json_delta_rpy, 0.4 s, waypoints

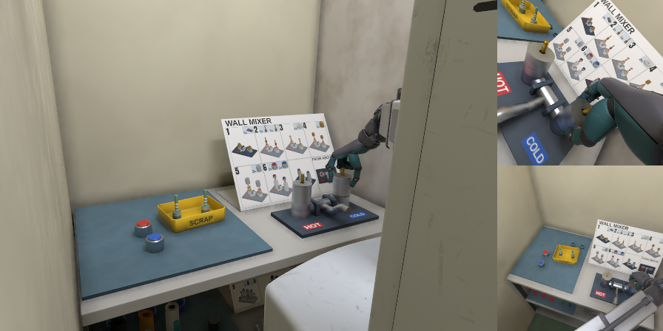R 648 -315 102, 0 0 -100, 89 46 0, 51, tips 15 14 122, 24 80 123, 6 81 123, -9 31 79, -19 33 70. Base. Camera -147 353 433, 88 -39 -28, -40 -92 2

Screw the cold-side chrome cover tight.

{"arm": {"position": {"x": 0.3, "y": 0.1, "z": 0.1}, "rotation": {"roll": 0.0, "pitch": -0.1, "yaw": -4.8}, "grip": 0.37, "thumb": {"thumb_x": 0.9, "thumb_y": 14.2, "thumb_z": -3.1}, "index": {"index_x": -1.3, "index_y": -9.9, "index_z": -1.0}, "middle": {"middle_x": 0.0, "middle_y": -9.8, "middle_z": -1.5}, "ring": {"ring_x": 1.0, "ring_y": -1.0, "ring_z": -4.0}, "little": {"little_x": 2.0, "little_y": -1.0, "little_z": -4.0}}}
